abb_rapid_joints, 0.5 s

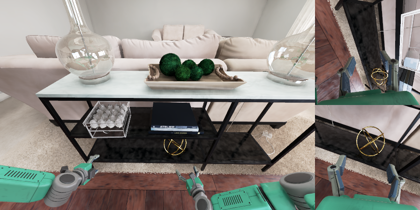R joints 45 31 63 90 -42 69 -54, 455 -172 168, 91 17 -37, 18 -98 0, 98. L joints 74 57 49 121 -11 61 26, 436 331 276, 73 -1 -68, 68 -1 73, 65. Torso joints 18. Base. Head 0 36. Camera 129 1 895, 81 0 -59, 0 -100 0
T_ROB_R: MoveAbsJ [44.6,30.8,63.0,90.3,-42.0,68.8,-54.1], vmax, fine, tool0;
T_ROB_R: g_MoveTo 97.7;
T_ROB_L: MoveAbsJ [74.0,57.2,48.8,121.3,-10.6,60.5,25.8], vmax, fine, tool0;
T_ROB_L: g_MoveTo 64.6;
Set_torso [18.3];
Set_base [0.0,0.0,0.0];
Set_head [0.0,36.1];

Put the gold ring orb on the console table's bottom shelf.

T_ROB_R: MoveAbsJ [44.5,30.7,62.9,90.3,-42.1,68.8,-54.1], vmax, fine, tool0;
T_ROB_R: g_MoveTo 100.7;
